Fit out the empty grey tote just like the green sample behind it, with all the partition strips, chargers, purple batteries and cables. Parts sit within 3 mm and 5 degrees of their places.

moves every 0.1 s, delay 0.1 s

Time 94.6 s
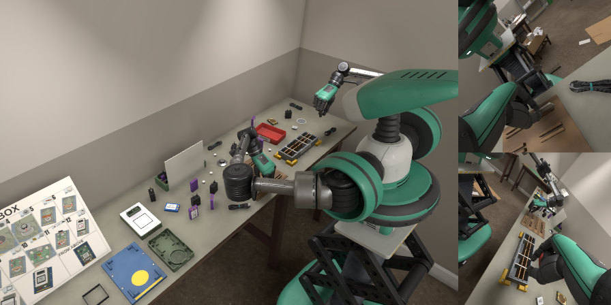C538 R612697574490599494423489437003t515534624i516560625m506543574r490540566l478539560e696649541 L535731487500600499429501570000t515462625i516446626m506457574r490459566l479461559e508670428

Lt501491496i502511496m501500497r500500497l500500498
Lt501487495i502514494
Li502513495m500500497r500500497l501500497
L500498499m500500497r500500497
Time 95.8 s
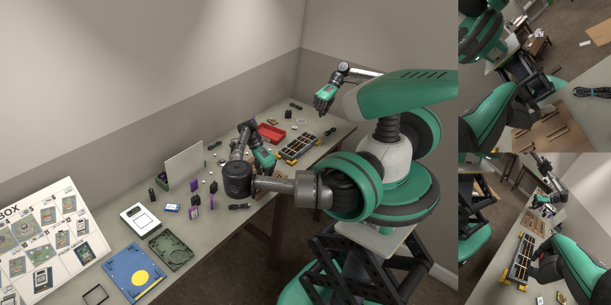C538 R612697574490599494423489437003t515534624i516560625m506543574r490540566l478539560e696649541 L535722487500600499429501570000t515461624i517448625m507456565r490459558l479460553e508667427

hold
hold
hold
L505492506500497500500
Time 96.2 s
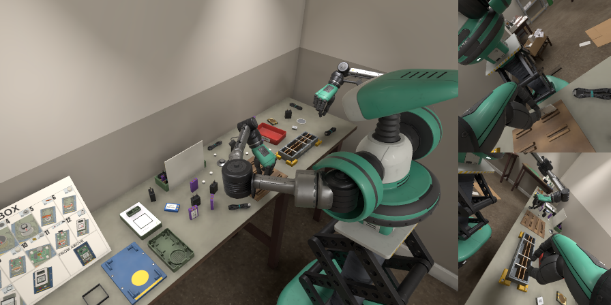C538 R612697574490599494423489437003t515534624i516560625m506543574r490540566l478539560e696649541 L535721487500600499429501570000t515461624i516448625m507455564r490458556l478459551e508666427

L511486514500494500500
L519488526499487500500
L526494537499478500500
L531497546500469499500e511501525
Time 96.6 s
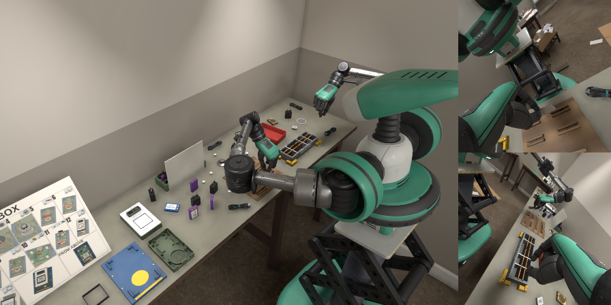C538 R612697574490599494423489437003t515534624i516560625m506543574r490540566l478539560e696649541 L541717495500600497419502559000t515461624i516448625m507455564r490458556l478459551e509665432

L533497549500463499500e510500521
L533496549500460499500e509501516
L532496547501459498500e507502512
L532496547501458498500e506500510
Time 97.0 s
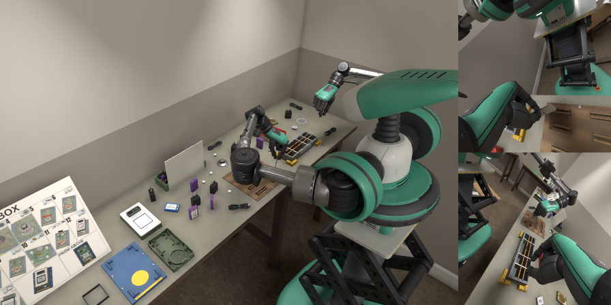C538 R612697574490599494423489437003t515534624i516560625m506543574r490540566l478539560e696649541 L555716516502600496400503509000t515460624i516448625m507455564r490458556l478459551e514666442

L532497547501458498500e505497508
L533497548502458498500
L533496548503460498500
L532497545503466499500
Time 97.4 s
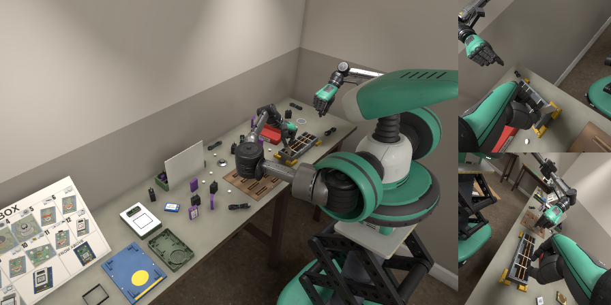C538 R612697574491599494423489437003t515534624i516560625m506543574r490540566l478539560e696649541 L568715537506600499414505450000t515460624i516448625m507455564r490458556l478459551e518664447

L529499541502472499500e519485523
L524504533502480499500
L518510525502487500500
L511515514502493500500
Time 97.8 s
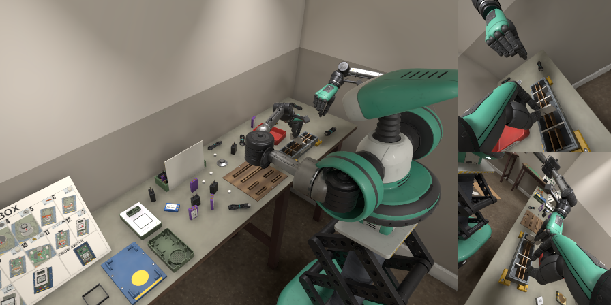C538 R612697574490599494423489437003t515534624i516560625m506543574r490540566l478539560e696649541 L580716553507600502437506422000t515460624i516448626m507455564r490458556l478459551e525660457

L504516505
L501510501
L500503499
hold
